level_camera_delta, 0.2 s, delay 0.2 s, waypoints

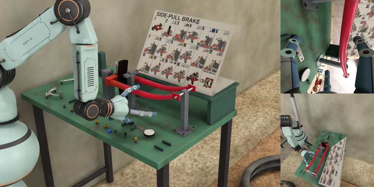R -25 739 1413, 74 32 60, 52 -83 -19, 142, tips 0 -82 146, 71 41 146, -71 41 146. Base. Camera 826, -1 43 90, 100 3 0

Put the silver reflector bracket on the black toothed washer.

R492482492499501499500t500498500i500500500m500500500 B500500500
